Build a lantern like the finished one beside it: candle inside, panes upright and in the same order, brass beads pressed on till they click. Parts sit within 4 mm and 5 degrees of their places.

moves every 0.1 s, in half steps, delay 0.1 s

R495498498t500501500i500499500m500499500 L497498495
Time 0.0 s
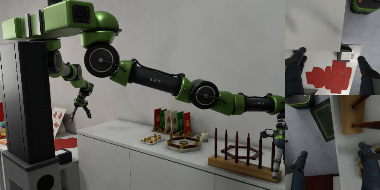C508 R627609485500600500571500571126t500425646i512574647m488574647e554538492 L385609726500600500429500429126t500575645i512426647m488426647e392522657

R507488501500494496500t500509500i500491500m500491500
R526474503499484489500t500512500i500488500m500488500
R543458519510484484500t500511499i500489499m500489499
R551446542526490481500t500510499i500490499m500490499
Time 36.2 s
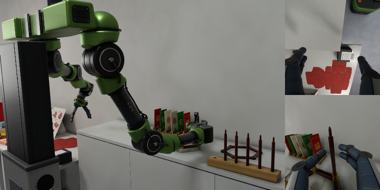C508 R576599621534503594594500466032t500475645i512524647m488524647e503587513 L385609726500600500429500429126t500575645i512426647m488426647e393523657

hold
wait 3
R494486478
R486472458502500499500
R481464429505504497500
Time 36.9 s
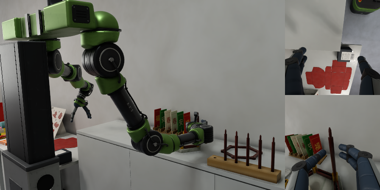C508 R576597619534503594594500466032t500475645i512524647m488524647e501588511 L385609726500600500429500429126t500575645i512426647m488426647e393523657

R479468406507506497500
R483480377508504498500
R486492356508500498500
R493502339504492500500
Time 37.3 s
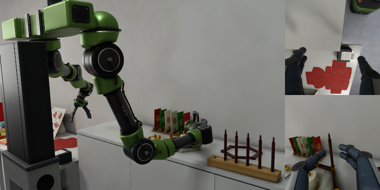C508 R572593601537499593593500463032t500475645i512524647m488524647e492594501 L385609726500600500429500429126t500575645i512426647m488426647e393523657

R497508333503486501500
R502512330501484502500
R501516328500484500500
R501520328500492500500
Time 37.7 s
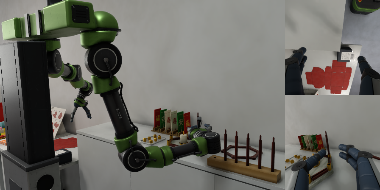C508 R572595574529499596596501471032t500475645i512524647m488524647e489596493 L385609726500600500429500429126t500575645i512426647m488426647e393523657

R499520329500502500500
R503522336500522500500
R511522348500542500500
R526522374498564501500
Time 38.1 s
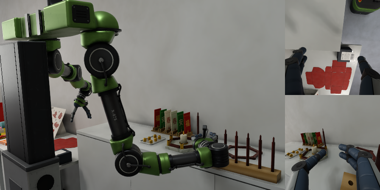C508 R572598548537499593593501463032t500475645i512524647m488524647e481598487 L385609726500600500429500429126t500575645i512426647m488426647e393523657

R540520403498576501500
R542514431499574498500
R538510450499562498500
R527506469499542498500
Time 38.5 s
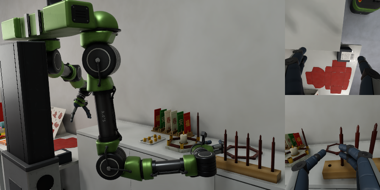C508 R579601534570500572572500430032t500475645i512524647m488524647e467599487 L385609726500600500429500429126t500575645i512426647m488426647e393523657

hold
hold
hold
hold
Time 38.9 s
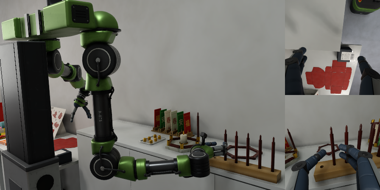C508 R581601532576499564564500424032t500475645i512524647m488524647e464599487 L385609726500600500429500429126t500575645i512426647m488426647e393523657

hold
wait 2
R513500509
R527500520
R536500529501500502500
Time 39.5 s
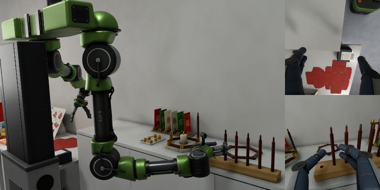C508 R581601533577499564564500423032t500475645i512524647m488524647e464599487 L385609726500600500429500429126t500575645i512426647m488426647e393523657

R539500530
R533500526
R527498520
R517500512
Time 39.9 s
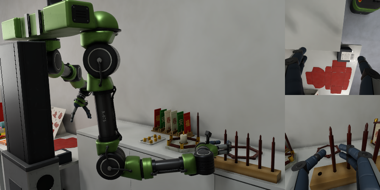C508 R588602538576500564564500424032t500475645i512524647m488524647e471599487 L385609726500600500429500429126t500575645i512426647m488426647e393523657

hold
hold
R499500498
hold
hold
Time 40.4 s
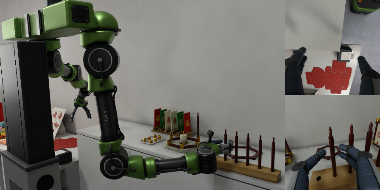C508 R590602540577500564564500423032t500475645i512524647m488524647e472599487 L385609726500600500429500429126t500575645i512426647m488426647e393523657

Rt500505500i500495500m500494500
hold
Rt500505500i500495500m500494500
Rt500505500i500495500m500494500
Rt500505500i500495500m500494500
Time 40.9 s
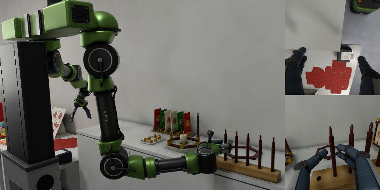C508 R589602540577500564564500423021t500480645i512519647m488518647e472599487 L385609726500600500429500429126t500575645i512426647m488426647e393523657

Rt500505500i500495500m500494500
Rt500505500i500495500m500494500
Rt500505500i500495500m500494500
Rt500500499i500494500m500499499
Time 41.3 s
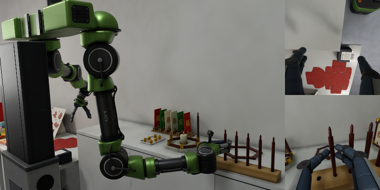C508 R589602540577500564564500423011t500485646i512514647m488513647e472599487 L385609726500600500429500429126t500575645i512426647m488426647e393523657

Rt500499500i500497500m500499499
Rt500508497i500495498m500492497
Rt500515494i500492496m500488496
Rt500519491i500488494m500485494
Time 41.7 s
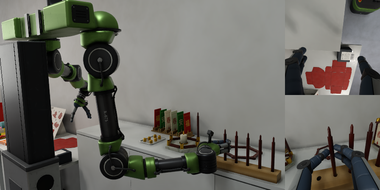C508 R589602540577500564564500423008t500486645i512511647m488511647e472599487 L385609726500600500429500429126t500575645i512426647m488426647e393523657

Rt500518492
hold
hold
R501492497t500516493i500487494m500485493
R501480497
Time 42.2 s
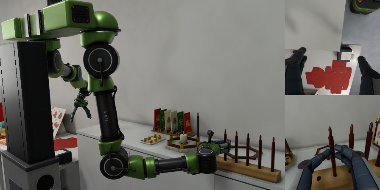C508 R589602540577500564564500423006t500488645i512511647m488511647e472599487 L385609726500600500429500429126t500575645i512426647m488426647e393523657

R501462497
R498444496
R498432496
R498428496
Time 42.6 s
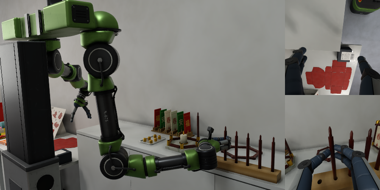C508 R590597540577500564564500423006t500488645i512511647m488511647e472599487 L385609726500600500429500429126t500575645i512426647m488426647e393523657

R501442497
R501464497
hold
hold
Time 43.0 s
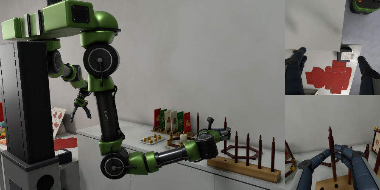C508 R590587540577500564564500423006t500488645i512511647m488511647e473599487 L385609726500600500429500429126t500575645i512426647m488426647e393523657

hold
hold
R498498496
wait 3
R491496518501490502500
R482492544502478504500
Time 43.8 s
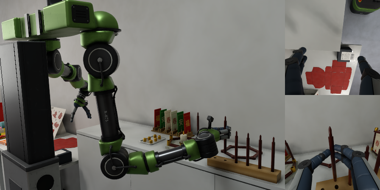C508 R589587540577500564564500423006t500488645i512511647m488511647e473599487 L385609726500600500429500429126t500575645i512426647m488426647e393523657

R470486579502468504500
R462482605501462502500
R456480626500464500500
R453478636498470496500
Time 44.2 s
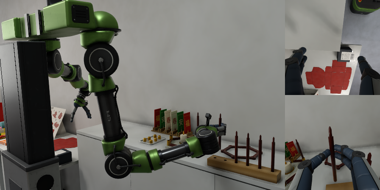C508 R585585551567501575575502433006t500488645i512511647m488511647e477598488 L385609726500600500429500429126t500575645i512426647m488426647e393523657

R451480642498476496500
R451480642498478496500
R451480642499480498500
R451480642500482500500
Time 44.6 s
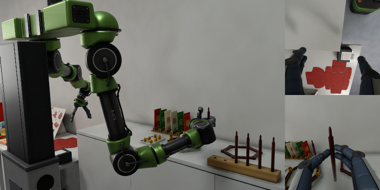C508 R577581577553501585585500447006t500488645i512511647m488511647e482597493 L385609726500600500429500429126t500575645i512426647m488426647e393523657

R451478642502484499500
R453480641503486501500
R453478641503486501500
R453480641503488501500
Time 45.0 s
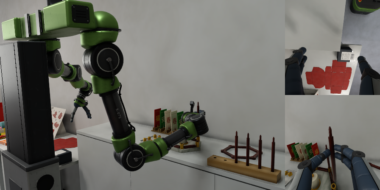C508 R570579598546500589589500454006t500488645i512511647m488511647e486596498 L385609726500600500429500429126t500575645i512426647m488426647e393523657

R454484643504488503500
R458492638502488504500
R469506624498488501500
R478518602495488498500
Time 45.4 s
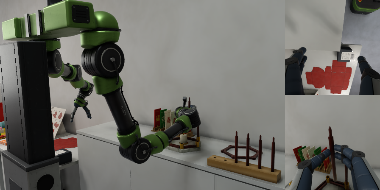C508 R562576625539499592592502461006t500488645i512511647m488511647e493591511 L385609726500600500429500429126t500575645i512426647m488426647e393523657

R488530568
R493536537496494497500
R497528512
hold
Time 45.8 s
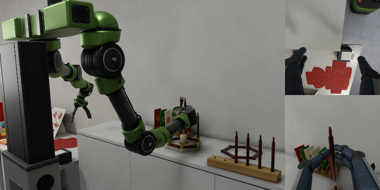C508 R560581636535501594594500465006t500488645i512511647m488511647e496589517 L385609726500600500429500429126t500575645i512426647m488426647e393523657

R499504498
hold
Ri500486493m500485494
hold
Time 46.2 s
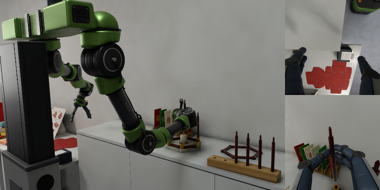C508 R560583637535501594594499465006t500488645i512511646m488511647e496589517 L385609726500600500429500429126t500575645i512426647m488426647e393523657

R500498496
hold
hold
hold
R500512496499498503500
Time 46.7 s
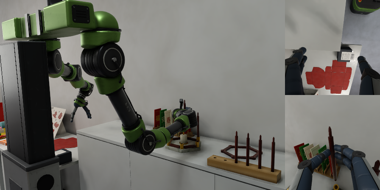C508 R560583637535501594594499465006t500488645i512511646m488511647e496589517 L385609726500600500429500429126t500575645i512426647m488426647e393523657

R502526495497498504500
R502536495
R502536495
R500534496
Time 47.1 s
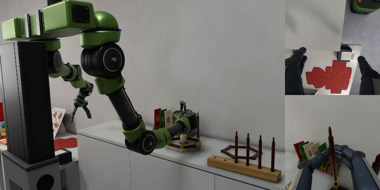C508 R560588637534503594594500466006t500488645i512511646m488511647e496589517 L385609726500600500429500429126t500575645i512426647m488426647e393523657

R500528496
R500522496
R498516496
R500510496
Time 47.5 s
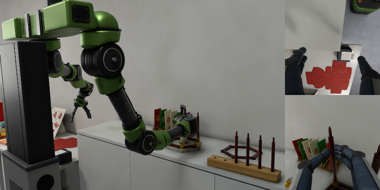C508 R560592636534503594594500466006t500488645i512511646m488511647e496589517 L385609726500600500429500429126t500575645i512426647m488426647e393523657

hold
hold
hold
R499514498
R499530498
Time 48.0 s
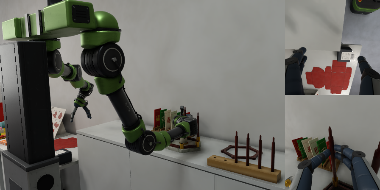C508 R560593636534503594594500466006t500488645i512511646m488511647e496589517 L385609726500600500429500429126t500575645i512426647m488426647e393523657

R498536496
R500532496
hold
hold
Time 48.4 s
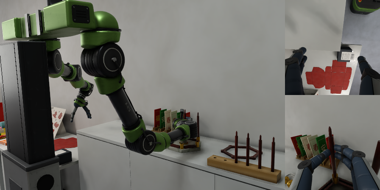C508 R560598636534503594594500466006t500488645i512511646m488511647e496589517 L385609726500600500429500429126t500575645i512426647m488426647e393523657

hold
hold
hold
Rt500508497i500493497m500492497
Rt500499500i500499500m500499500
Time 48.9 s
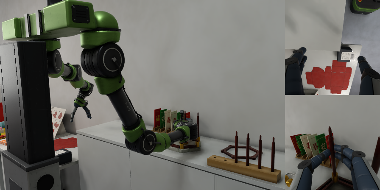C508 R560599636534503594594500466006t500488645i512511646m488511647e496588517 L385609726500600500429500429126t500575645i512426647m488426647e393523657

Rt500499500i500501500m500501500
Rt500498500i500503500m500503500
Rt500497500i500504500m500504500
Rt500492500i500508500m500510499
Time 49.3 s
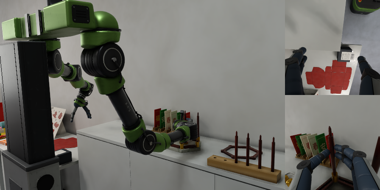C508 R560599636534503594594500466012t500484645i512514646m488514647e496589517 L385609726500600500429500429126t500575645i512426647m488426647e393523657

Rt500491500i500510500m500511499
hold
Rm500504500
hold
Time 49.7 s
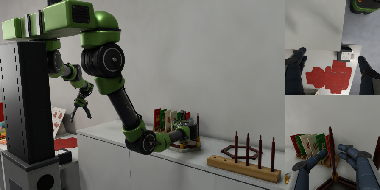C508 R560599636534503594594500466031t500476645i512523646m488524647e496589517 L385609726500600500429500429126t500575645i512426647m488426647e393523657

Rt500499500
hold
hold
hold
